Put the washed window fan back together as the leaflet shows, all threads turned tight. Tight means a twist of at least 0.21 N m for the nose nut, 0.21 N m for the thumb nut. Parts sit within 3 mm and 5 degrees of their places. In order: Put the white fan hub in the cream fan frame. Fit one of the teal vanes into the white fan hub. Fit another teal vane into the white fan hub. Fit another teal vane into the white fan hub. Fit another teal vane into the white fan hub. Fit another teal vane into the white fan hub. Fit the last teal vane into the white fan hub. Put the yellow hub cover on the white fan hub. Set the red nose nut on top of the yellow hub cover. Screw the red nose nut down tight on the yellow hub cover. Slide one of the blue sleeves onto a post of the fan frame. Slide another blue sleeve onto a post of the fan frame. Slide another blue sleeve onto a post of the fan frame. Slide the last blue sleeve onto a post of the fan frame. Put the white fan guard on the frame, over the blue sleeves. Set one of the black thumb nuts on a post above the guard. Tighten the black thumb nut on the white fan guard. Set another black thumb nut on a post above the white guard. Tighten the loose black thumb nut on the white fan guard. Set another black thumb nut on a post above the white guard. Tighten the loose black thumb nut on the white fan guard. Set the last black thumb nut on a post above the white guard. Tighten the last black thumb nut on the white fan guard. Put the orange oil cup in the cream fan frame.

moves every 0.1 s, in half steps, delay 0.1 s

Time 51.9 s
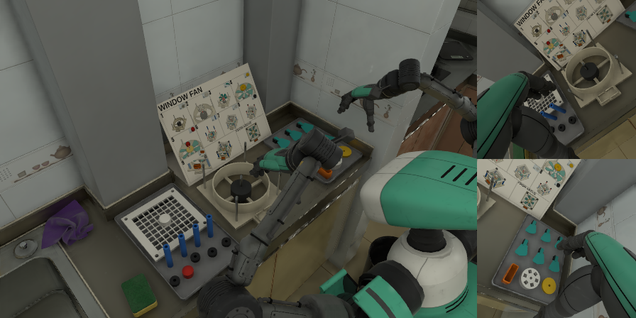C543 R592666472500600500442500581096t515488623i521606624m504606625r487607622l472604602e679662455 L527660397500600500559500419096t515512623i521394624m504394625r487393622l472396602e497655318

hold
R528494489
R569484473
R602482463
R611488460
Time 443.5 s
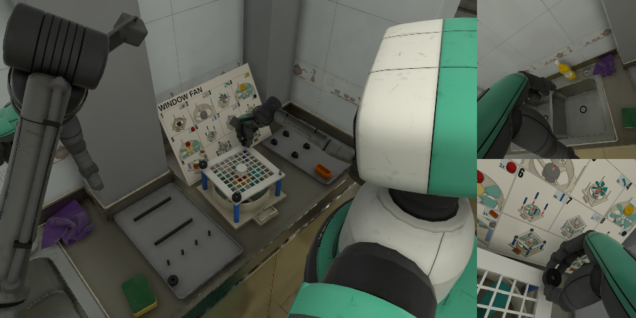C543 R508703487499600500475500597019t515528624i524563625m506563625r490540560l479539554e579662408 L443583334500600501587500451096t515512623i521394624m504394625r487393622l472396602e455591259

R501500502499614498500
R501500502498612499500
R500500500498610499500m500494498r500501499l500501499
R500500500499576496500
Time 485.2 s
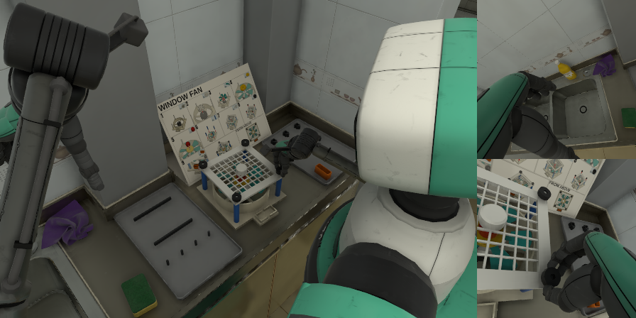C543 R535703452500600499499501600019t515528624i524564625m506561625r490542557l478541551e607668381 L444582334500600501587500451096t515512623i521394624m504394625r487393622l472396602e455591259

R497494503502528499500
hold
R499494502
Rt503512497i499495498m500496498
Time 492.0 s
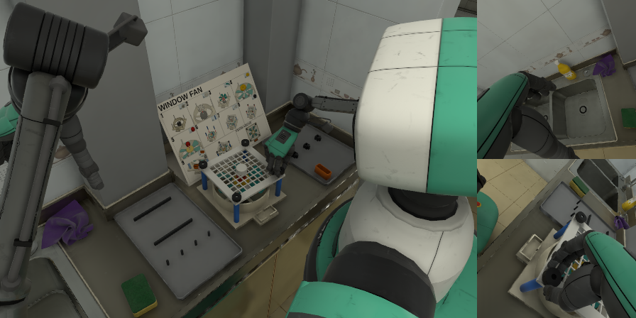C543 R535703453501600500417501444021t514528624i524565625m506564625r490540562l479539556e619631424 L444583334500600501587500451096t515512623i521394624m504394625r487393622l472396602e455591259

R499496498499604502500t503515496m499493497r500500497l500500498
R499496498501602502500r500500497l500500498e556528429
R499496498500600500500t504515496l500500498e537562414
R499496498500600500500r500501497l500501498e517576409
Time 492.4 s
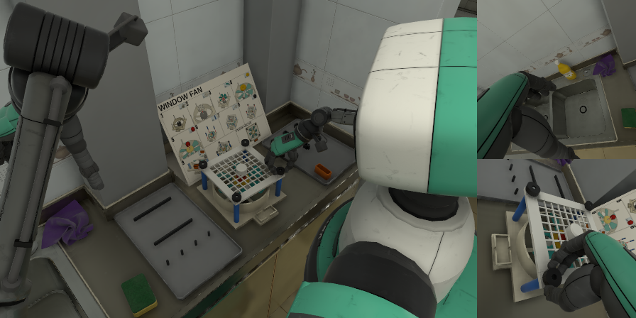C543 R535703452501600499401501515020t514529624i523564625m506563625r490540559l479540553e630636410 L443582334500600501587500451096t515512623i521394624m504394625r487393622l472396602e455591259

R500496500502602501500
R498494501502608501500
R498494501501612502500i499493498r499501499l500501499
R499494502500614500500
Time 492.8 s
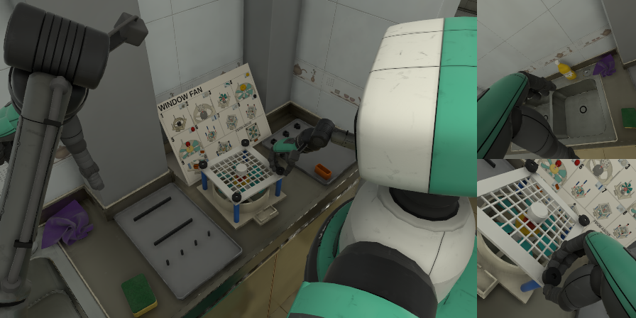C543 R535703452500600499432501573020t515529624i524565625m505563625r490541557l479541552e628649396 L444582334500600501587500451096t515512623i521394624m504394625r487393622l472396602e455591259

R499496502502614499500
R499496502502612499500r500502499
R499494502502578499500
R499494502501534498500
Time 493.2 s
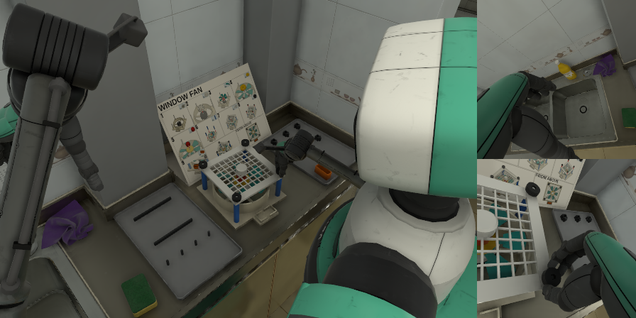C543 R535703452499600500507500600020t516528624i524565625m505562625r490543556l478542551e605669379 L443583334500600501587500451096t515512623i521394624m504394625r487393622l472396602e455591259

hold
hold
Rt501513497i499495499m500496499
Rt500505499i500498500m500498500
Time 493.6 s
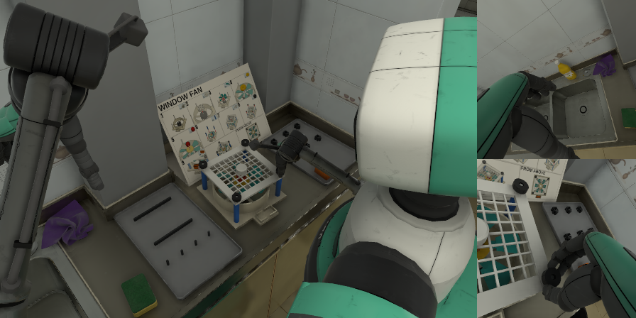C543 R535703452500600500511500599020t516528624i524564625m505562625r490543556l478542551e603669380 L444582334500600501587500451096t515512623i521394624m504394625r487393622l472396602e455591259

R499494504500502500500t500499500i500501500m500501500
R499496504500494500500t500499500
R499496502500456500500t500499500i500502500m500502500e551478518
R500498500502414499500t500499500i500503500m500503500
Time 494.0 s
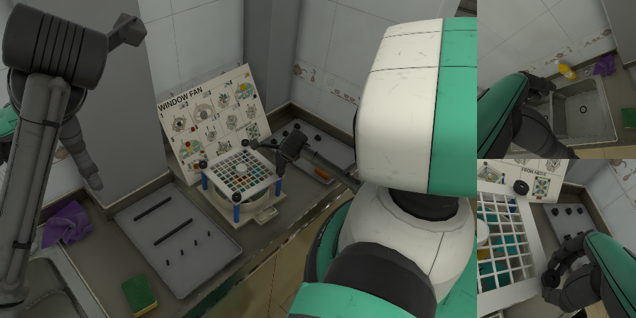C543 R535703452500600500506500600024t515525625i524565625m505563625r490543556l478542551e603669380 L443583334500600501587500451096t515512623i521394624m504394625r487393622l472396602e455591259

R499498498500392500500t500499499i500503500m500504500
R499498498501386502500i500501500
R499500498501386502500i500501500m500503500r500498502l500499501
R499502498500386500500r500499504l500499503
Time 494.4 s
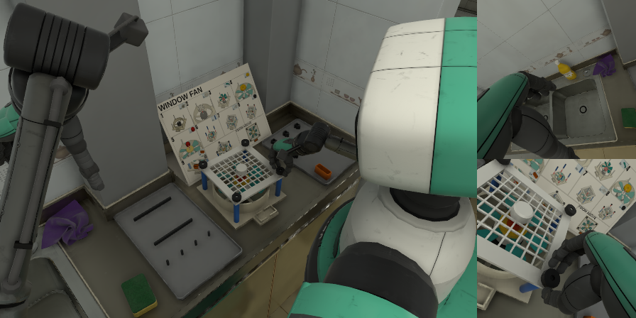C543 R535703452500600500434500575029t516524624i524568625m505567625r490543556l478542551e623656390 L444582334500600501587500451096t515512623i521394624m504394625r487393622l472396602e455591259

R499500498500392500500i500501500r500498507l501497504e529394604
R498498501498400501500t500501500m501501500l501499505
R498500501499400502500r500500504e476452572
R500500500499396502500r500500502l500500503
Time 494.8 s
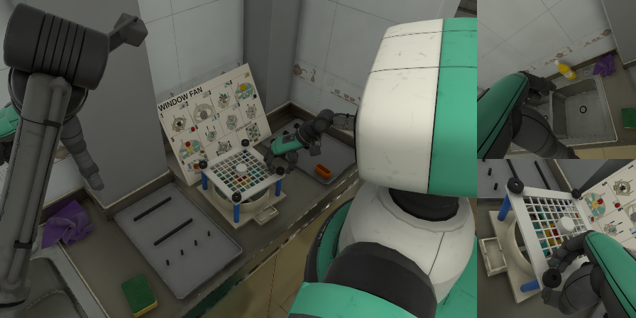C543 R535703452501600500400501509030t516524624i524569625m506569625r490541563l479539556e630635410 L443583334500600501587500451096t515512623i521394624m504394625r487393622l472396602e455591259

R500500500501392502500r500500502
R500500500500388500500t499500500r500499502l500500502
R500500500500386500500t499504500i500496500m500495500r500499502
R501498502500388500500
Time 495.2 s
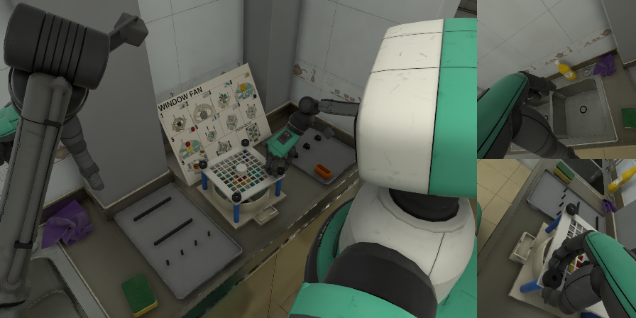C543 R535703452500600501431501427028t515525624i524568625m506568625r490540566l478539559e614632426 L444582334500600501587500451096t515512623i521394624m504394625r487393622l472396602e455591259

R500498500498416501500t500501500i500496500m500495500
R499498498498460499500t500498500i500496500m500495500
Ri500500501m500495500
R502500499500502500500t500505499i500499499m500499499
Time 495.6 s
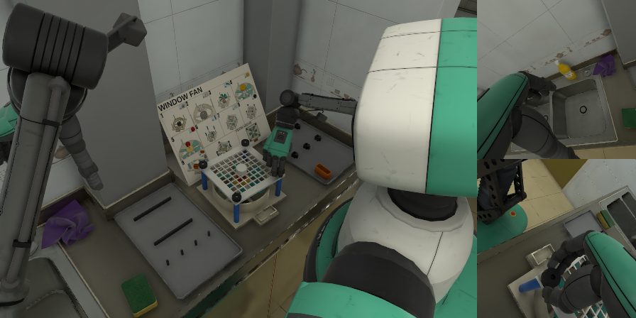C543 R535702452500600500463500407024t515524624i524565626m506562626r490540566l478539559e605635429 L443583334500600501587500451096t515512623i521394624m504394625r487393622l472396602e455591259

R502500501500530500500t501510498i499497498m500498498r500500498l501500498
R502500501500570500500r500500497
R502498499500596500500t501506499i500498500l501500497e579478470
R501498498500606500500t502507499i500497500m500496499r500500497
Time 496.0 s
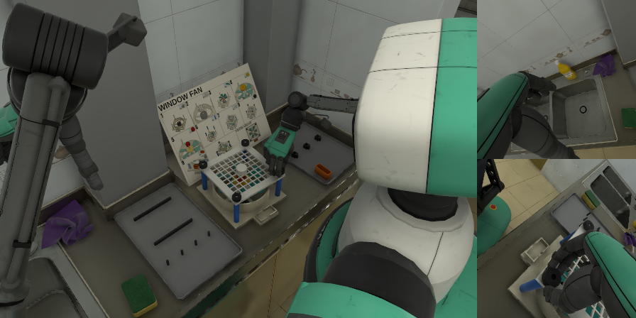C543 R535703453500600500435500424021t514527624i523565625m507563625r490540564l479539557e611632428 L443583334500600501587500451096t515512623i521394624m504394625r487393622l472396602e455591259

R501496498498606501500t502509498i499495499m499495498r500500497l500500498
R499496498498604501500t503511498m499494498r500500497l500500498
R499498498500602500500t503513497i499495498m499493497r500500497l500501498e553534428
R500496500501602502500r500500497l500501498e535568408
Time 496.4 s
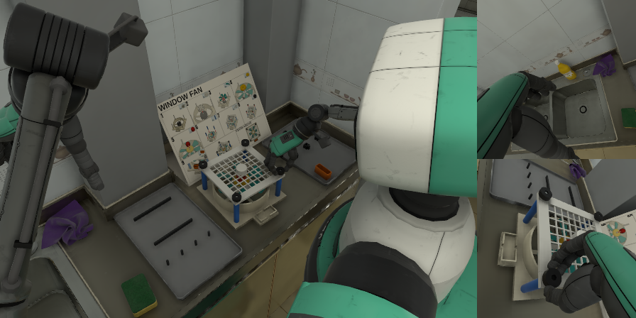C543 R535703452501600499400501498020t514528624i523564625m506563625r490540560l479540554e628632415 L443583334500600501587500451096t515512623i521394624m504394625r487393622l472396602e455591259

R500496500501604502500t503514497i499494499m500492498l500501498
R500496500501608502500t503513497i499493499r500501498l500501498e492588404
R500496500502610501500i499492498m500492497l500501498
R499496502502614499500
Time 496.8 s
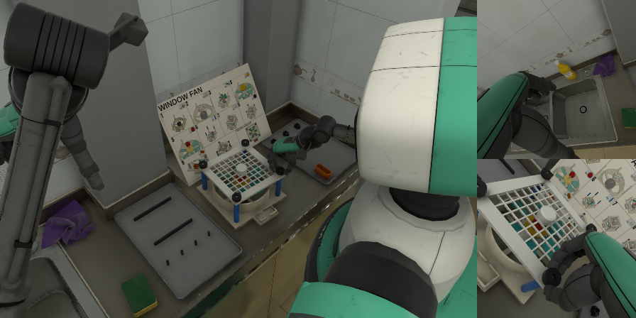C543 R535703452500600499427500569020t515528624i524564626m506563625r490541558l478541552e627651394 L444583334500600501587500451096t515512623i521394624m504394625r487393622l472396602e455591259

R499496502500614500500r499501499
R501496502500614500500
R501496502500606500500t501511497i499495498m500495498r500501499
R499496502501570498500t500504499i500498499m500499499r501500500
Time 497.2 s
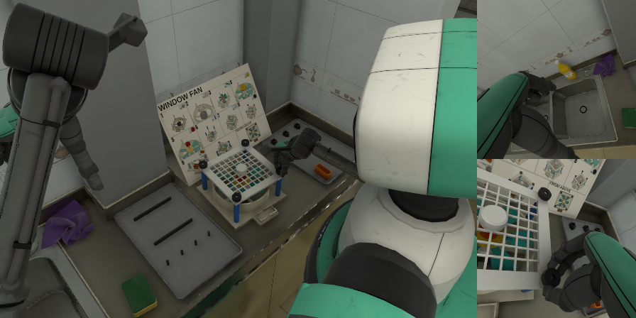C543 R535703452499600499490501599020t515527624i524563625m506562625r490541557l478541551e613665382 L443582334500600501587500451096t515512623i521394624m504394625r487393622l472396602e455591259

R499496502501528498500t499500500i500501500m500501500e469510501
Rt501499500i500502500m500502500r500499501
R501498502500494500500t501499500i500503500m500502500
R500498500500456500500t501499499i500503500m500503500
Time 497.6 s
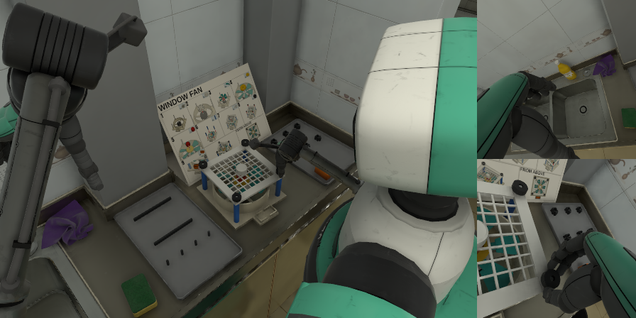C543 R535703452500600500509500600025t514524625i524565625m506564625r491541557l478541551e604669380 L444582334500600501587500451096t515512623i521394624m504394625r487393622l472396602e455591259

R498498501502414499500t501498499i500504500m500503500
R499500498502392499500
R499498498500386500500t500499500
R499498498500388500500t500501500m500502500r500500502l500499501
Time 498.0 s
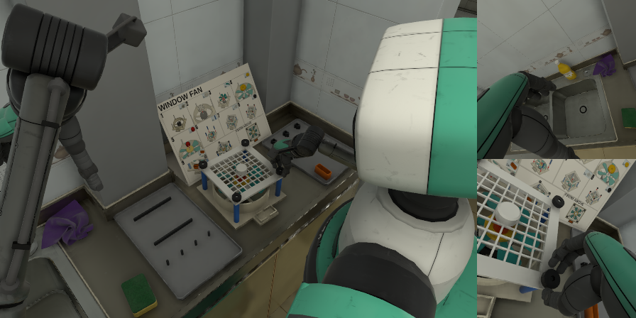C543 R535703452501600500442501582030t515522624i524569625m506567625r490541557l478541551e623657390 L444582334500600501587500451096t515512623i521394624m504394625r487393622l472396602e455591259

R499500498501390502500m500502500r500500504l500498505
R499500498499396502500m500502500l500499504
R498500499498400501500r500500506l500499503e503412593
R498500501500400500500i500500501l500500502
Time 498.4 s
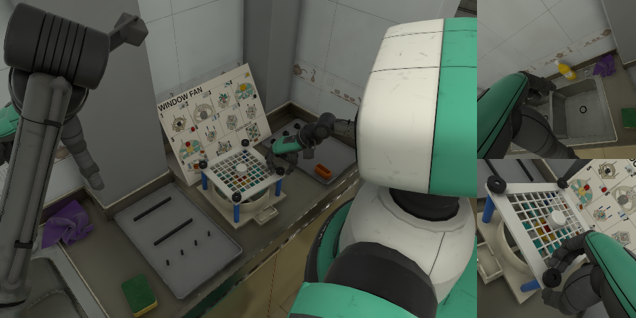C543 R535703452501600500402501519030t515524624i524569625m506569625r490540562l478540555e630636410 L444582334500600501587500451096t515512623i521394624m504394625r487393622l472396602e455591259

R501500502501396502500
R500498500499392502500r500500502l501500502
R498498501498390501500
R498500501500388500500t500504501i500493500m500496501l501499503e416508553
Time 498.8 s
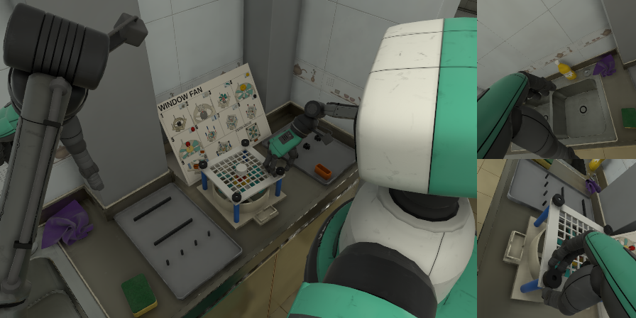C543 R535703452500600501417501445030t515524624i524569626m506569625r491540566l479539558e619632423 L444582334500600501587500451096t515512623i521394624m504394625r487393622l472396602e455591259

R501500502500388500500
R500498500498412501500t500504500i500493499m500495500
R500496500498456501500t500501500i500498500m500494500
Rm500494499
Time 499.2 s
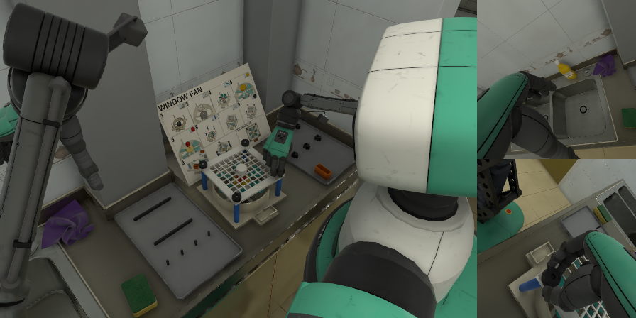C543 R535703453499600500462500407023t515526625i524564626m506563626r491540566l479539560e605635429 L443583334500600501587500451096t515512623i521394624m504394625r487393622l472396602e455591259

Rm500495500
R502500499499524498500t500507499i499495499m500499499l500501499
R502500499499566498500t501512497i499493498m500497498r500500497l500500498
R502500499500596500500t502517495i498491497m500494497l501500497
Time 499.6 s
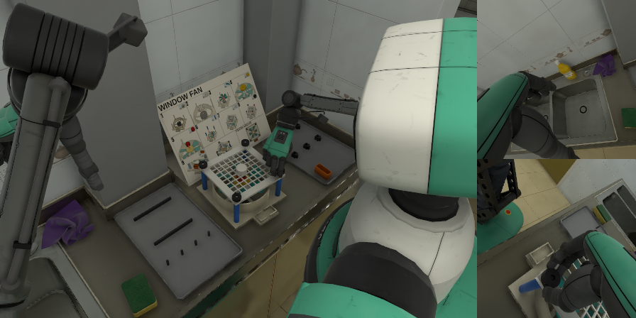C543 R535703452500600500444500417021t514526625i524563626m506562626r491540566l479539559e610633428 L443583334500600501587500451096t515512623i521394624m504394625r487393622l472396602e455591259

R502498499500606500500l501500497
R502496499500606500500m500493497r499500497
R500496500501606502500t504515496l500500497e569500444
R499496498501604502500r500500497e555534427
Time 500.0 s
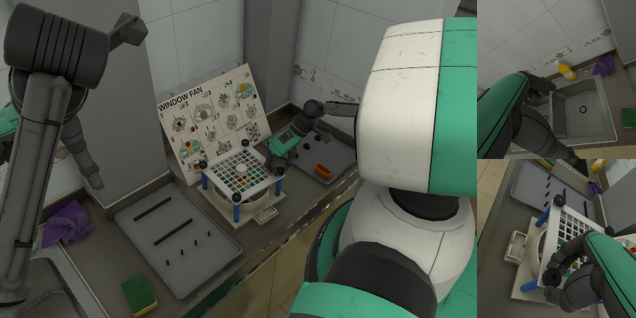C543 R535703453501600500405501469020t513528624i524563626m506562626r490540562l479539556e622630422 L444582334500600501587500451096t515512623i521394624m504394625r487393622l472396602e455591259

R499496498499600502500e538564411
R502496499499600502500r500501497l500501498e519574411
R500494500500604500500
R500494500502610499500e469596403
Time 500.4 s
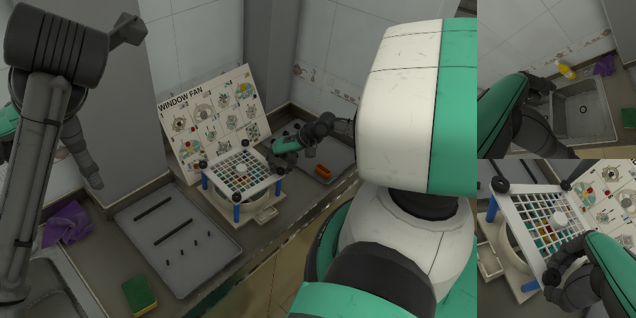C543 R535703453501600499413501549020t514528624i524563626m506562625r490541559l479540553e630644401 L444583334500600501587500451096t515512623i521394624m504394625r487393622l472396602e455591259

R500494500502614501500t504514496i499491497r500501498l500501499
R501494502501614502500
R501496502500614500500
R501496502500610500500t503515496r499501499l500501499
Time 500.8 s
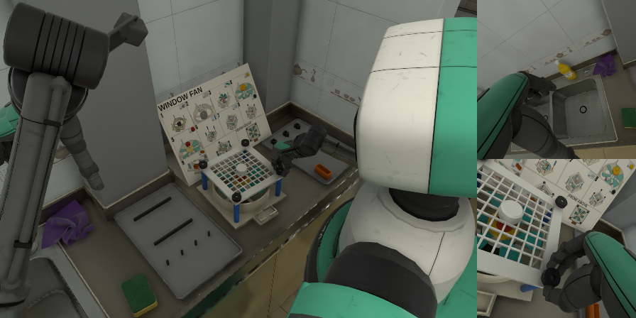C543 R535703452500600499476501597020t515527624i525563626m506561625r490542557l478541552e614664383 L444582334500600501587500451096t515512623i521394624m504394625r487393622l472396602e455591259

R498494501502578499500
R498494501502534499500e464514498
hold
hold
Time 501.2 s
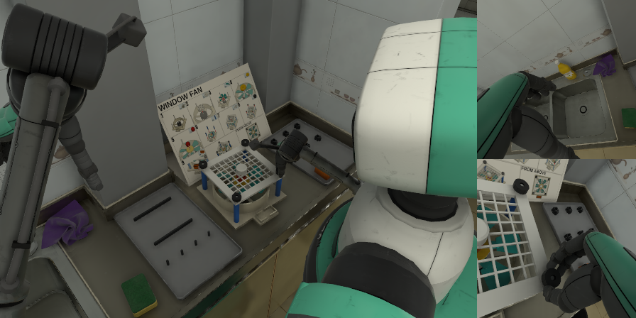C543 R535703452500600500510500599020t515527624i525562625m506561625r490542556l478542551e604669380 L443583334500600501587500451096t515512623i521394624m504394625r487393622l472396602e455591259

Rt504514497i498493498m500495498r500501499
R499496502502502499500t501506499i499497499m500498499
Rt499500500i500501500m500501500r500499500
R501496502500494500500t500499500r500499500
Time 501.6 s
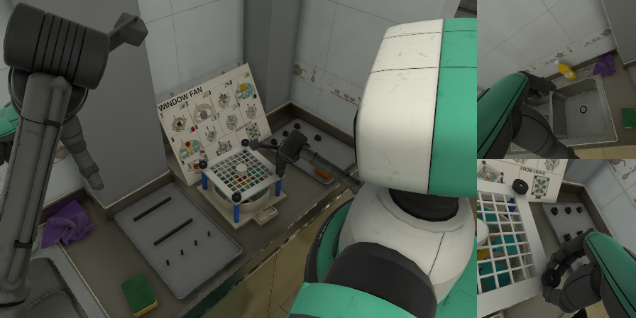C543 R535703452500600500511500599022t514525625i524563625m506562625r490543556l478542551e603669380 L443582334500600501587500451096t515512623i521394624m504394625r487393622l472396602e455591259

R500496500500456500500t501499500i500502500m500502500
R500498500500414500500t501499500i500503500m500502500
R499500498500392500500t500498499i500504500m500504500
R501500498500386500500t500497499e602412569
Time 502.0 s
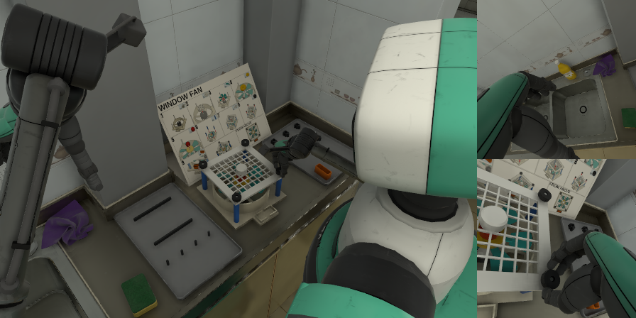C543 R535703453501600500470500595026t515523625i524565625m506564625r490542556l478542551e612665383 L443583334500600501587500451096t515512623i521394624m504394625r487393622l472396602e455591259

R501500498500388500500t500499500i500504500m500504500r500499502l500499501
R499500496499392502500t500502500m500503500r500499503l501497503
R499502498499396502500r500499507l501498505e529398598
R500500500498400501500i499500500l501499503
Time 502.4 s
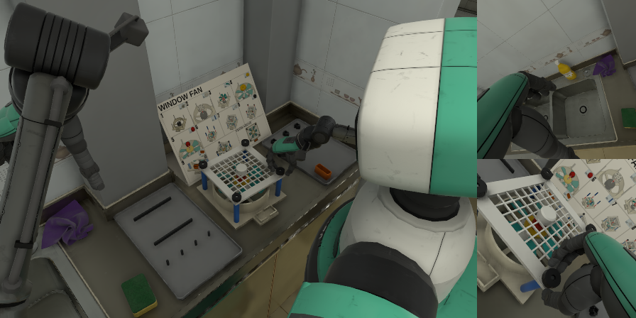C543 R535703452501600500407501536031t515523624i524570626m506569625r490540560l478539554e631640405 L444583334500600501587500451096t515512623i521394624m504394625r487393622l472396602e455591259

R500500500500400500500r500500504l500500502e476448574
R500500500501398502500r500500502l500500502
R500500500499394502500r500500502
R500500500498388501500r500500502
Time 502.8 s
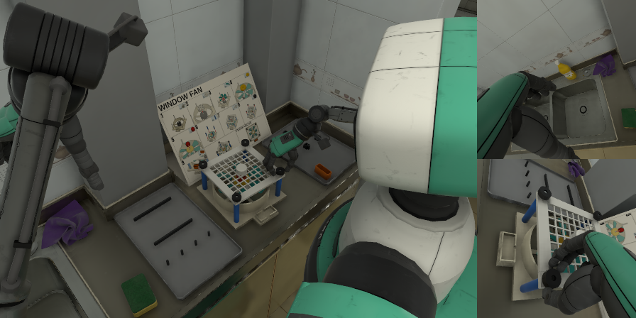C543 R535703452500600501407500463030t515524624i523569625m506569625r490540564l478539557e623632420 L444582334500600501587500451096t515512623i521394624m504394625r487393622l472396602e455591259

R500500500500386500500t500504500i500495500m500495500r500500502l501500503
R501500502500388500500t501500500
R500498500500414500500t500499500i500494500m500495500
R500498500498456499500i500494500m500495500
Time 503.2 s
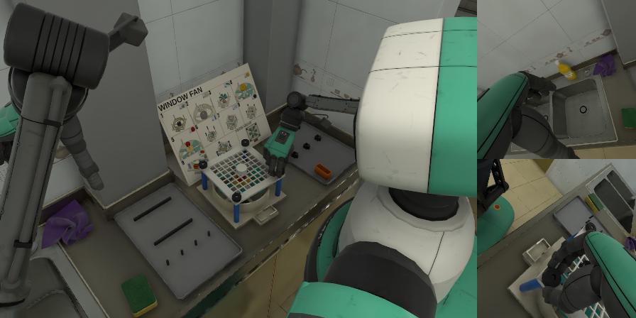C543 R535703453499600501458500409025t515525624i524565626m506564625r490540566l479539560e607634429 L443583334500600501587500451096t515512623i521394624m504394625r487393622l472396602e455591259

R502500499499488498500i500499500m500495500
Rm500498500
R504500501500526500500t500505499i499495498m500498498r500500499l500500499
R502502501500566500500t501511498i499492498m500496498r500500497l500500497
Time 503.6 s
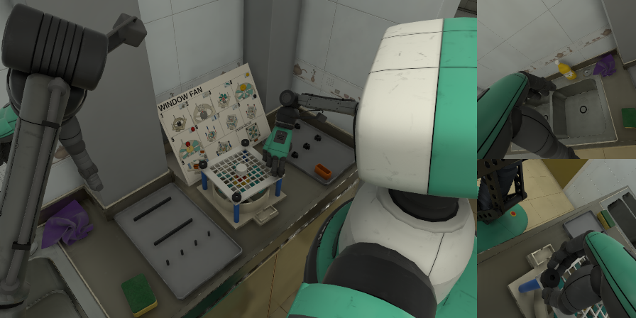C543 R535702452499600500457500410023t515525624i524564626m506562626r490540566l479539560e606634429 L443583334500600501587500451096t515512623i521394624m504394625r487393622l472396602e455591259

R502500499499596498500t501514497i499490497m500494497e579478472
R502498499498606501500t502513497r500500497l501500497
R502498499498608501500t503513497m500493497r500500497l501501497
R502498499500606500500
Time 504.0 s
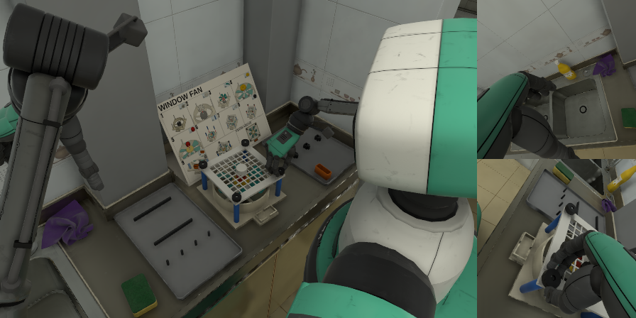C543 R535703452500600500413500452020t513527624i524562625m506562625r490540563l479539556e619631424 L443583334500600501587500451096t515512623i521394624m504394625r487393622l472396602e455591259

R502496499500604500500r500500497l500501498e556526429
R502496499501602502500t505513497r500501497l500500498e538562411
R502496499501600502500e520576406
R502496499501604502500r500501497l500501498
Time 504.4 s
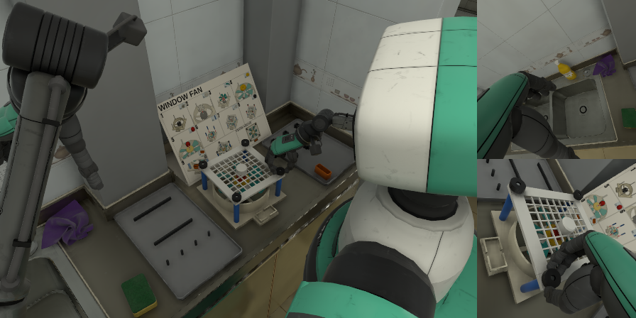C543 R535703453501600500405501532020t514527624i524562625m507562625r490541559l479540553e630640406 L443583334500600501587500451096t515512623i521394624m504394625r487393622l472396602e455591259

R502496499501610502500
R502496499501614502500
R500496500501614502500r500501499l500501499
R500496500500614500500
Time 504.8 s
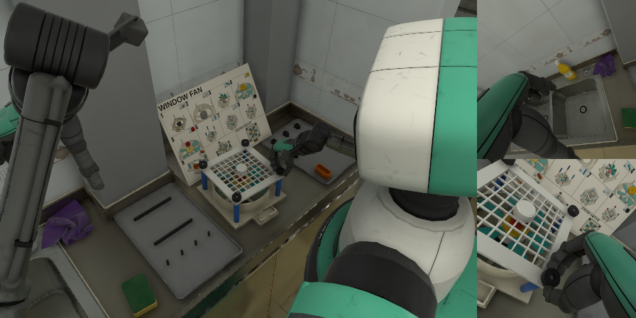C543 R535703453500600499457501590020t515527624i524563625m507561625r490542557l478541552e620660386 L444582334500600501587500451096t515512623i521394624m504394625r487393622l472396602e455591259

R500496500500612500500
R500496500502578499500
R498496501502534499500
hold
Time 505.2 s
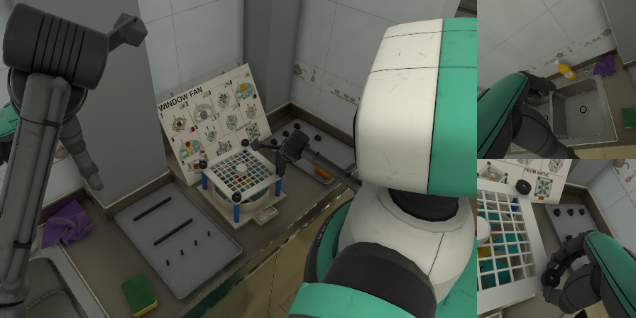C543 R535703452500600500510500600020t515526624i524562625m507561625r490542556l478542551e603669379 L443583334500600501587500451096t515512623i521394624m504394625r487393622l472396602e455591259

hold
Rt502508498i499495499m500496499
R498496501500502500500t500501500i500499500m500499500
Rt500499500i500501500m500501500
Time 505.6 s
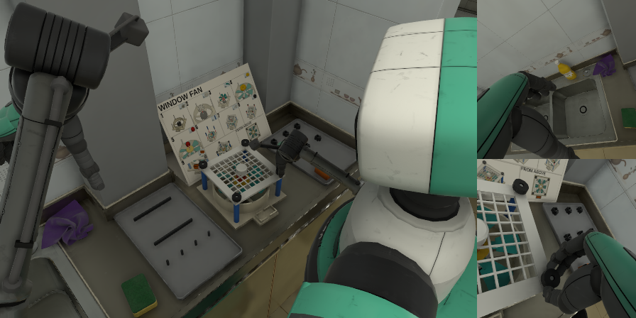C543 R535703452500600500511500599021t514525624i524563626m507562625r490542556l478542551e603669380 L444582334500600501587500451096t515512623i521394624m504394625r487393622l472396602e455591259

R498498501500494500500t500499500i500502500m500502500
R500498500500456500500t501499500i500502500e553478517
R500498500502414499500t501498500i500503500m500502500
R501500498502390499500t500498500m500502500
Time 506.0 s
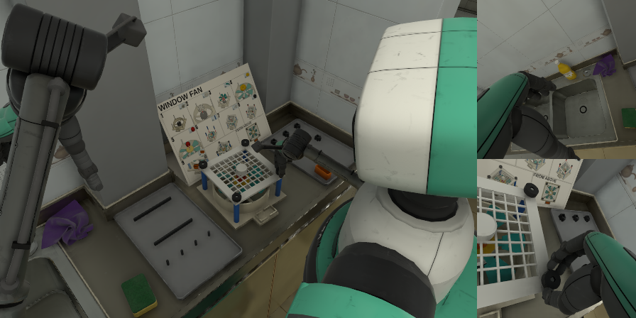C543 R535703453501600500480500598026t515523624i524565626m507564625r490542556l478542551e612665383 L443583334500600501587500451096t515512623i521394624m504394625r487393622l472396602e455591259

R501498498501386502500t500499500i500504500m500504500r500499502l500499501
R499498498499388502500t500501500m500504500r500500504l501498503
R499500498498390501500t500502500r500499503l501498506
R500500500500394500500r500499506l500500504
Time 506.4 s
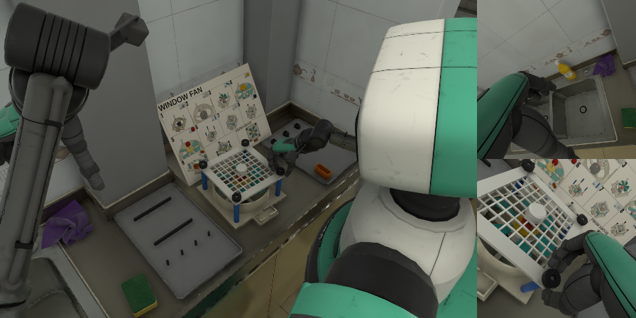C543 R535703452501600500415501552030t515523624i524569626m507568625r490542560l479540554e630645400 L444582334500600501587500451096t515512623i521394624m504394625r487393622l472396602e455591259

R500500500501400502500m500501500l500499502e502416589
R501500502501400502500r500499505l500500502
R501500502498396501500i499500500r500500502e456478561
R498498501498392501500t500505500i499494500m500495500r500500502l501499503
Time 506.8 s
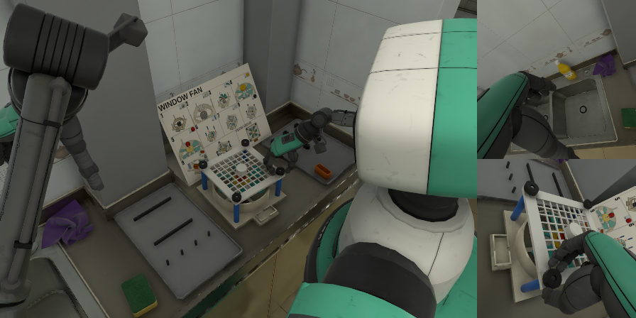C543 R535703452501600501402501481030t515524624i524569626m507569625r490540565l478540558e626633417 L444582334500600501587500451096t515512623i521394624m504394625r487393622l472396602e455591259

R498500501499388502500
R501500502501412502500t501500500i500494500m500495500
R501498502500456500500t500499500i500494500m500495500
Ri500498499m500495500
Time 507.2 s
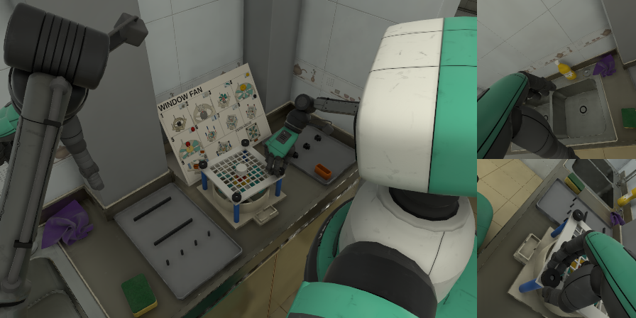C543 R535703453500600500430500429023t516525625i524564626m507563625r490540566l479539560e614633426 L443583334500600501587500451096t515512623i521394624m504394625r487393622l472396602e455591259

Rm500495500
R502498499500520500500t500508498i499493498m500497498
R502500501498554501500t501520495i498487497m499492496r500500497l500501498
R502500501498576501500t503531490i497483495m499486493l500500497
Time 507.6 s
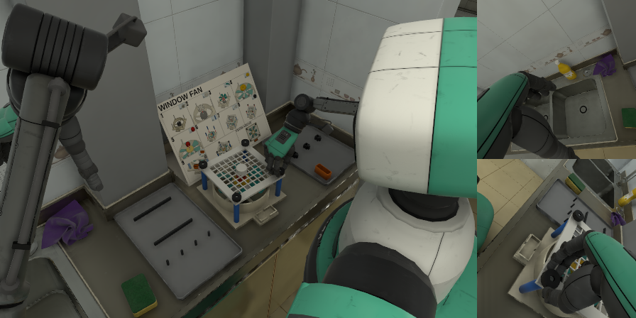C543 R535703452500600500423500436021t515525624i524562626m507561626r490540566l479539560e615632425 L443583334500600501587500451096t515512623i521394624m504394625r487393622l472396602e455591259

R502498501500584500500t504532488i497482493m499485492l501500497
R502498499500586500500t505532487i497480492m499483492r500500497l501500497
R500498500500584500500
R499496498500578500500t506531488r499500497l500500498
